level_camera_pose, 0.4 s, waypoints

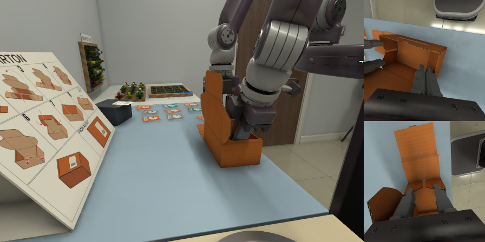R 113 187 553, 1 100 -8, 99 0 14, 45. L 128 194 417, -11 90 41, 11 42 -90, 6. Base. Camera 258, -1 34 94, 100 2 0
R528547388501600492599500514045 L532549354489590541511542410006 B500500500

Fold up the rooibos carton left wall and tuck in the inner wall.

R528548388501600493599500514044 L532551354489591539512541409008
